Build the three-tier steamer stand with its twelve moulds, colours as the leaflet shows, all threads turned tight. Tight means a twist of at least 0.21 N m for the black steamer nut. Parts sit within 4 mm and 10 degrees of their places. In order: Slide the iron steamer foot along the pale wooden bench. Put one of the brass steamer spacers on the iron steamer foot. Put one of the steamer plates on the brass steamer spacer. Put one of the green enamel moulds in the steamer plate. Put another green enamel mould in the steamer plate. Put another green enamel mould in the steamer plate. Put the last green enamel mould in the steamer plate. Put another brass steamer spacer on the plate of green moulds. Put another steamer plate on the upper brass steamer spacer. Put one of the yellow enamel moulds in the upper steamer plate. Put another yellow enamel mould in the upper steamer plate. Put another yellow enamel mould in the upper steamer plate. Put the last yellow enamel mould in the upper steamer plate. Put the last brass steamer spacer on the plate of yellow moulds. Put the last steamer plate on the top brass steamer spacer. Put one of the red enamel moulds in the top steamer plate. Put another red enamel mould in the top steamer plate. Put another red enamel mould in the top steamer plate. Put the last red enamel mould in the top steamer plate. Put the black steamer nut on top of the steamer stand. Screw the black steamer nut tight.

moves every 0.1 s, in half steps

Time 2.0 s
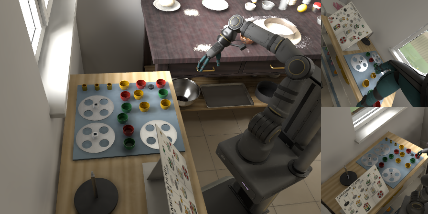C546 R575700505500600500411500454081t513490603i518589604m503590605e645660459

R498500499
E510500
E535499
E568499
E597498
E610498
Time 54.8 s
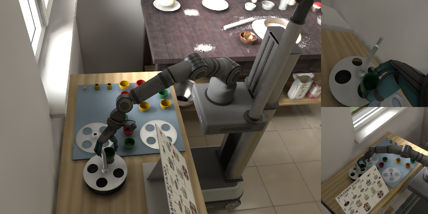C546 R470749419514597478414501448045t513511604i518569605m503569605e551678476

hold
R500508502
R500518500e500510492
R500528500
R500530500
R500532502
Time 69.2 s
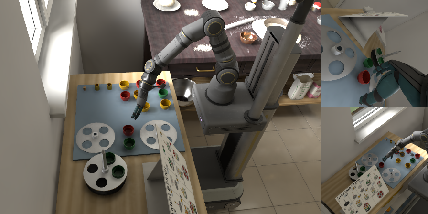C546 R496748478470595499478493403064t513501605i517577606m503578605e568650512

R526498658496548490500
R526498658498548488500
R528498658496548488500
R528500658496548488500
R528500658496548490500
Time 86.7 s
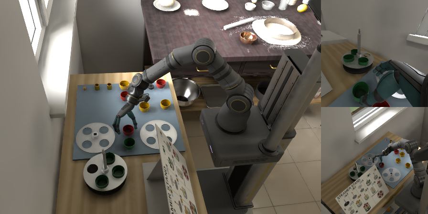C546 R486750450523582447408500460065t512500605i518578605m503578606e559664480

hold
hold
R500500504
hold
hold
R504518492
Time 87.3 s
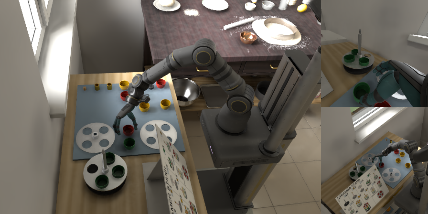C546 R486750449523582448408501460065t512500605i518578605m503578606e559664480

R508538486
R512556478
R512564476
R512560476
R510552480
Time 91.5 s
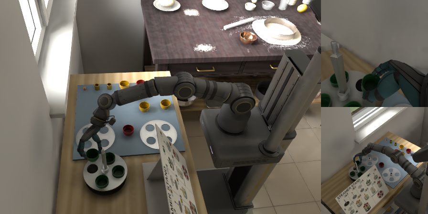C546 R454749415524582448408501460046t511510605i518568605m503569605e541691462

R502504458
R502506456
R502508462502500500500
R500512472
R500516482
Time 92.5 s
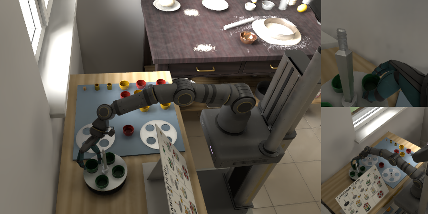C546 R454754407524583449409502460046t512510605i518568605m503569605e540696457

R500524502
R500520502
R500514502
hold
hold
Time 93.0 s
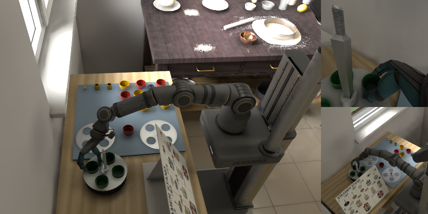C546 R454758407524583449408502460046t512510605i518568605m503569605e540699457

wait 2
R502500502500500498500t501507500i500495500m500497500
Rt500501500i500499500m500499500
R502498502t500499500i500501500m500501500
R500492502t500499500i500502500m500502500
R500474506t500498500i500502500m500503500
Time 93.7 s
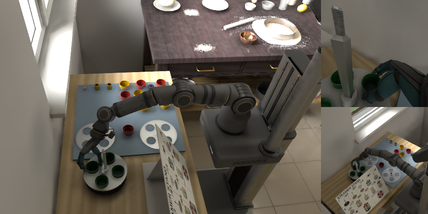C546 R454758407524583449409502460050t512508605i518570606m503571605e540699457

R500454516500502500500t500498500i500503500m500503500
R504448550500506500500t500493500i500507500m500507500
R511452588500514500500t501494500m500505500
R515466622500520500500t501496500
R519480642498526502500e530412564
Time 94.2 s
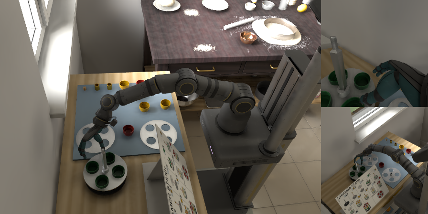C546 R455750420520583447406502466062t512502605i518577606m503577605e542687462

R517492652498530502500e532428566
R515498656498536500500
R511500658498540500500
R511502658498542500500
R511502658498544500500
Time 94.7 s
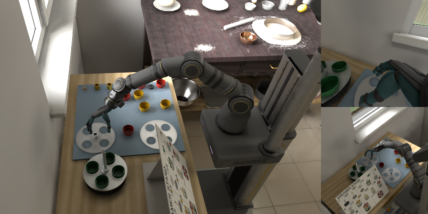C546 R457749449506582443400501490063t513502605i518577606m503577605e548676475

R511502658498546500500
R509502656498546500500
R509502656498548500500
R509502654498548500500
R509502656498548502500
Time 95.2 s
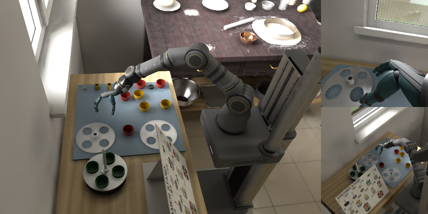C546 R458750476490581442402500518063t513502605i518577606m503577605e554672485

R509502656498548502500
R509502656498548502500
R509502654498546500500
R507502654498544500500
R507502654500542500500
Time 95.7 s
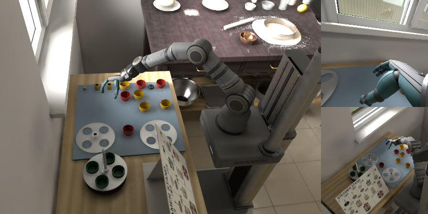C546 R460750505472580447412500547063t513502605i518577606m503577605e557672493

R507502654500540502500
R507504648500536502500
R505506640500530502500
R503512624498524500500
R503518606500518500500
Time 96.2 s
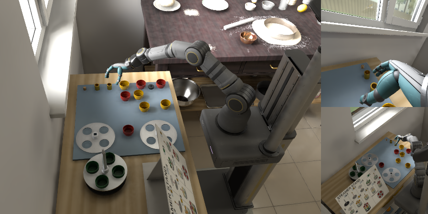C546 R461751533460579454424500565063t513502605i518577606m503577605e557679499

R499528576500512500500
R496536548
R496532524
R498520510
hold
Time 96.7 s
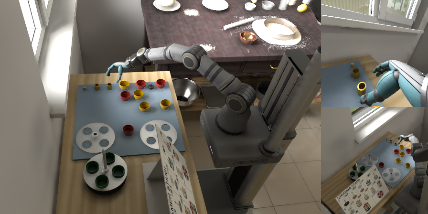C546 R460757543458579456428500569063t513502605i518577606m503577605e555687503

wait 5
R498500498
hold
hold
hold
hold
R494512492t500504500i499495500m500494500
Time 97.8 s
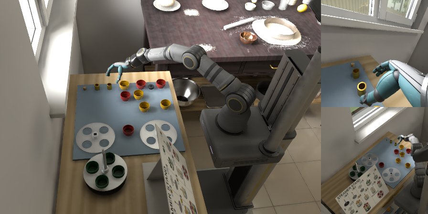C546 R460757543458579456428500569063t513502605i518577606m503577605e555687503

R490524484t500510500i499490500m500489500
R484534478t500511500i500489500m500489500
R482538476t500502500i500499500m500499500
R482536478t500507499i500496499m500498499
R486532480t500502500i500498500m500498500
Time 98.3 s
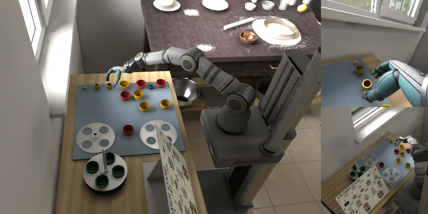C546 R458762540458579456428500569046t513510605i518568606m503568605e553691503

R490522486m500498500
Rt500507499i500494499m500495500
Rt500501500i500499500m500499500
hold
Rt500497500
hold
Rt500503500i500497500m500498500
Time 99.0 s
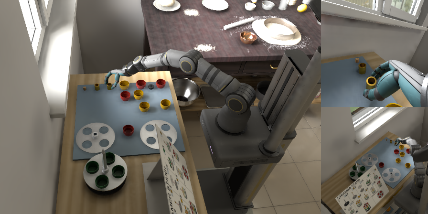C546 R456765538458579456428500569038t513514604i518564605m503565605e553693502

R500500500t500509500i500491500m500492500
Rt500512500i500488500m500488500
R500502500t500511500i500489500m500488500
R500504500t500502499i500498499m500500499
Rt501507498i500496498m500502499
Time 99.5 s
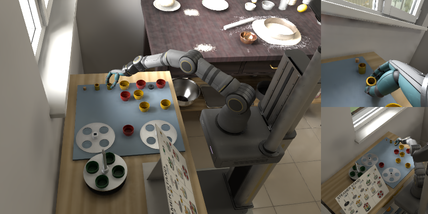C546 R456766538458579456428500569021t513521605i518555606m503555606e553693502

Rt501513496i499494497m500500498
Ri499493498
R500496500t501512497i499491498m500496500
R500474498m501496500
R500446494t500511497
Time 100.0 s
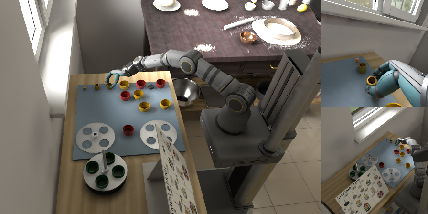C546 R456765538458579456428500569020t513523604i517556605m503556605e553693502

R500414472500496500500e508432470
R504396448500492500500e512414460
R507394418500484500500e518404452
R509400396500478500500
R511408380500470500500
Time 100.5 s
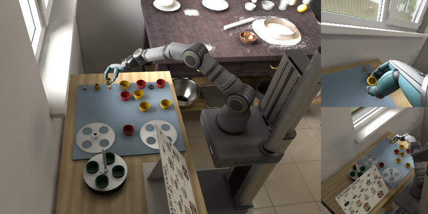C546 R457750530460579454425500566020t512523604i517555605m504556605e555678496

R511414370502466500500
R511418368502462500500
R511420364502460498500
R511420364502456498500
R511420364502454498500
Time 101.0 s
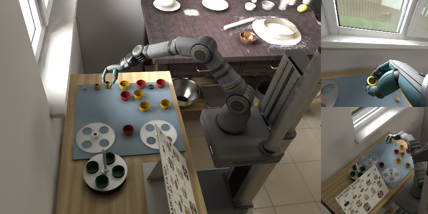C546 R459733503472580447411499545020t512523604i517555605m504556605e560665487

R511422364502452498500
R511422364502452498500
R511428362500450498500t502511497m500496498
R511434360500450500500
R511448356500450500500
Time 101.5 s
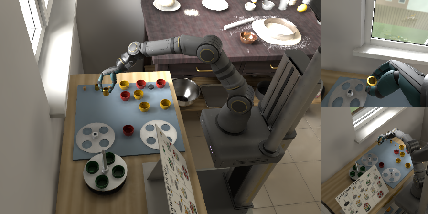C546 R462719477491581442401500515020t513523604i517555605m504556605e563659479

R511458352502450500500
R513474348502450500500
R513484346502452500500
R513492344502454498500
R513496344502456498500
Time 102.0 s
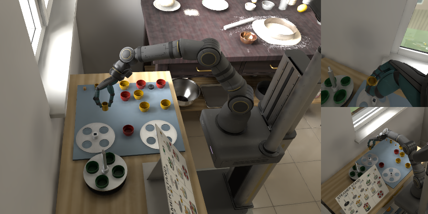C546 R464713451508582443401499486020t513523604i517555605m504556605e561660473

R513498344502458500500
R513500346500460500500
R513498350500464500500
R513498358500468500500
R513500372500474500500
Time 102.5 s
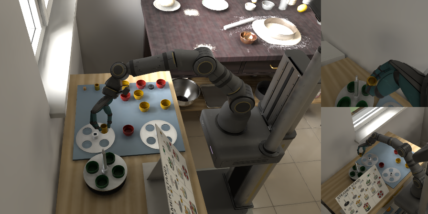C546 R467713420524582448409501459020t513523604i517555605m504556605e556664465

R511500388500478500500
R509500408500484500500
R508502428500488500500
R506502452
hold
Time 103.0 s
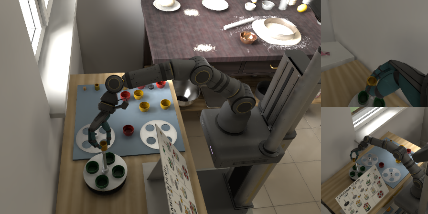C546 R469714403530582452414501449020t513523604i517555605m504556605e552669458

hold
hold
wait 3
R500498504
hold
R500498504
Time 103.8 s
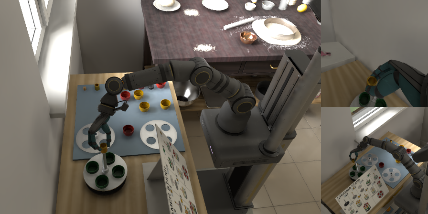C546 R469714401530582452414501448020t513523604i517555605m504556605e552670458

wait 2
R496500512
R492504522498500502500
R490506528
R490508526
R494510520
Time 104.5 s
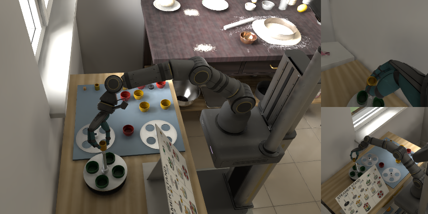C546 R468715404529582451414500448020t513523604i517555605m504556605e551670459

R496514512
R498518506
R500524504
R500526502
R500528502
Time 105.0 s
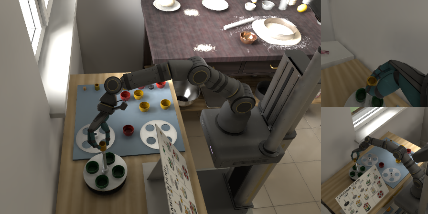C546 R467718405529582451414500448020t513523604i517555605m504556605e551671460

R500528502
R500528502
R500528502
R500530502
R500536502
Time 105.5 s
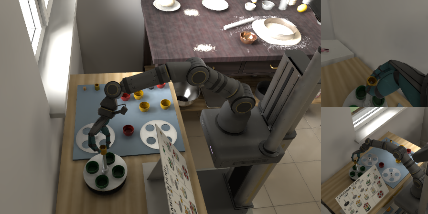C546 R467724405529582451414500448020t513523604i517555605m504556605e550672460

R500544502
R500558502
R500570502e486522496
R500586502
R502598502
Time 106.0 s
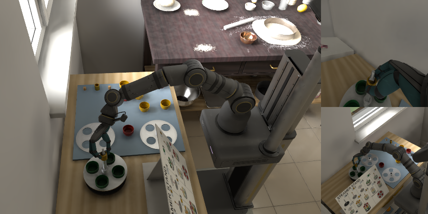C546 R467735405529582451414500448020t513523604i517555605m504556605e548675461

R502588502
R502570502
R500546502
R500530502
R500520502
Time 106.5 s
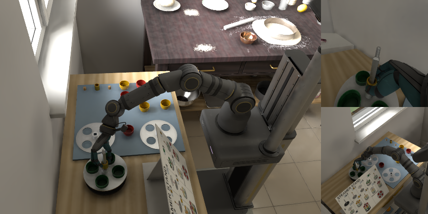C546 R467748405529582451414500448020t513523604i517555605m504556605e545681461

R500512502
R500508502
hold
hold
hold
hold
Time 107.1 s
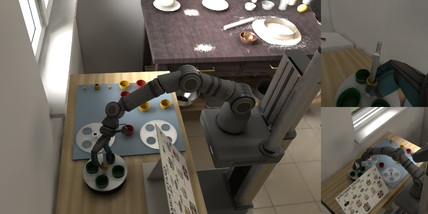C546 R467750405529582451414500448020t513523604i517555605m504556605e544682461

R500500502t500506499i500496499m500498499
Rt499500500i500499500m500499500
R500498502t500499500i500501500m500501500
R500492504t500499500i500502500m500502500
R494480512t500498500i500502500m500503500
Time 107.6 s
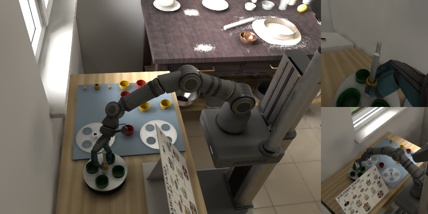C546 R467750406529582451414500448024t513521604i518558606m503558605e544682461

R486466528t500497500i500503500m500503500
R476460554498504500500t500492500i500510499m500508500
R469462582498510500500i500508499
R463476608498518498500t500494500i500505500
R461490622498528498500
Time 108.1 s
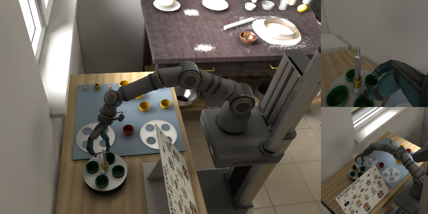C546 R462744418527582449412499453040t513514604i518566605m503566605e545681465

R461506632498536498500
R461516636498542498500
R461522636498544498500
R463526634498544498500
R465528626498540498500
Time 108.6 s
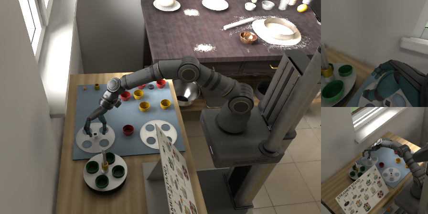C546 R454747443513581442402500478041t513513604i518566606m503566605e546681474

R467528616498534500500
R471530602498526500500
R475536586498520500500
R482540558500512500500
R488542534
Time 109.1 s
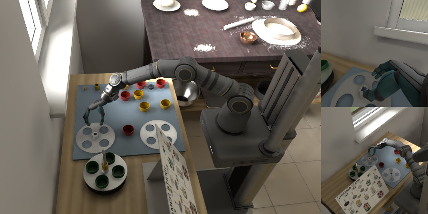C546 R449753460505580440400500493041t513513604i518566606m503566605e545686481

R494532514
R498520506
hold
hold
hold
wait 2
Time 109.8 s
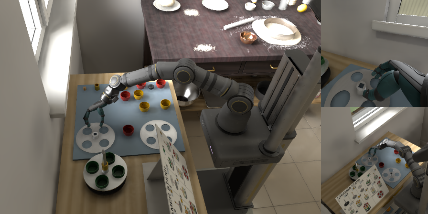C546 R449757461504580440400500494041t513513604i518566606m503566605e544690482

R500500498
hold
hold
R502512490
R504522480
R504534472
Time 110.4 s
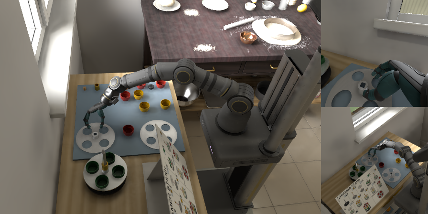C546 R449759460504580440400500494041t513513604i518566606m503566605e543690481

R504536468
R504536470
R504532472
R504522482
hold
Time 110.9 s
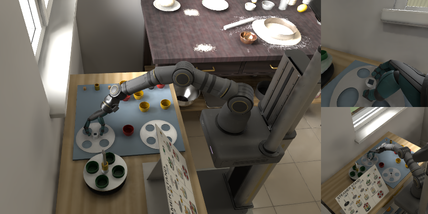C546 R450765454504580440400500494041t513513604i518566606m503566605e543692480

hold
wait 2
R500500500t500506500i500494500m500495500
R500502500t500512500i500489500m500489500
Rt500512500i500487500m500489500
R500504500t500503500i500498499m500497500
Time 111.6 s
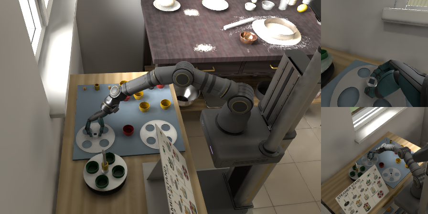C546 R450766454504580440400500494024t513521605i518558606m503558605e542692480

Rt500503499i500497499
R500504500t501509497i500494498m500499499
Rt501512497i500491498m500497499
R500496500t500509498i500493498
R500472500t500508498
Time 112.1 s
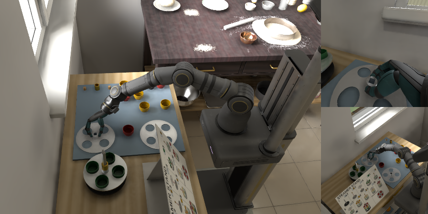C546 R450766454504580440400500494023t513522604i518556605m503558605e542693480

R504444498
R516410492500496500500t501509498i499494499
R536388484500492500500t502510498i499493499m500497499e534406486
R556380474500484500500t502512497i499492498m500496499
R574378466502478500500
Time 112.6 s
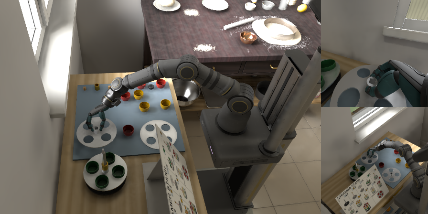C546 R453752452506580441400500491023t512522604i518556605m503558605e547680479

R586382459502472500500t502513497i500491498m501495499
R594386455502466500500
R598388453502462500500
R600390451502460500500
R598390447502460498500
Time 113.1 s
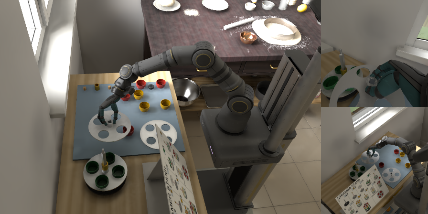C546 R470730444517581444404500471022t512522604i518556606m504557605e559662476

R590394437502462498500
R569406416502464498500
R545422392502470500500
R513448374502476500500
R483470364
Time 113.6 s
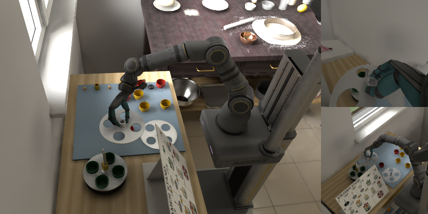C546 R483714428528582451413501451022t512522604i518556606m504557605e567655470

R465490364
R455500370500496500500
R455504382
R459504398t503513496i499491497
R465506416
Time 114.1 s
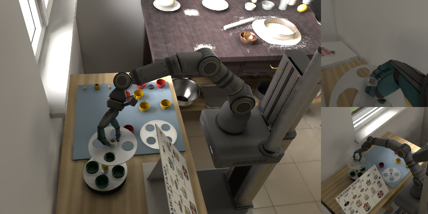C546 R477713406531582453415502447022t512522604i518556606m504557605e557663461

R472506434
R482504456
hold
hold
hold
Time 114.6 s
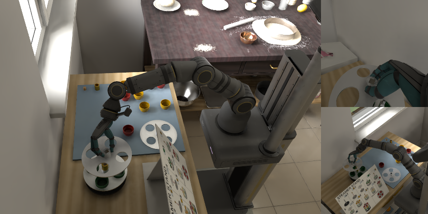C546 R472714395531582452415501448022t513522604i518556605m504557605e553668457

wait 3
R500496504
hold
hold
R494498516500502502500
R488500528
R482502538500504504500
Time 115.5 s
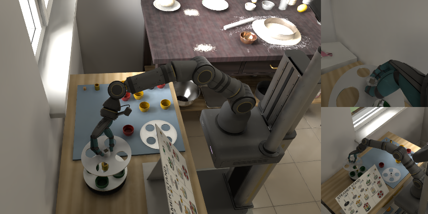C546 R472714396530582452415501448022t513522604i518556605m504557605e553668457

R482502540
R484502538502504504500
R486500534
R488502530502502504500
R490504526
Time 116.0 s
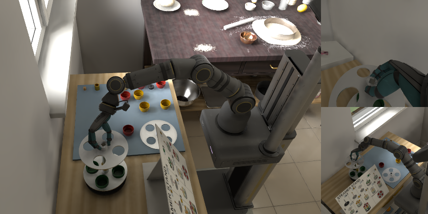C546 R468715403527584452413499450022t513522604i518556605m504557605e553668460

R492508518
R494510512
R498516508
R500520504
R500524502
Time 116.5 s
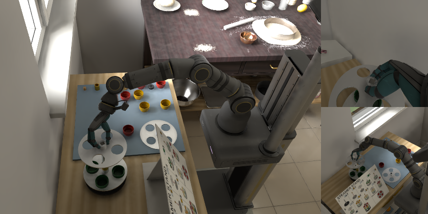C546 R467717406526584452413498450022t513522604i518556605m504557605e552669461

R500526502
R500528502
R500528502
R500528502t502513497m500495498
R502528500
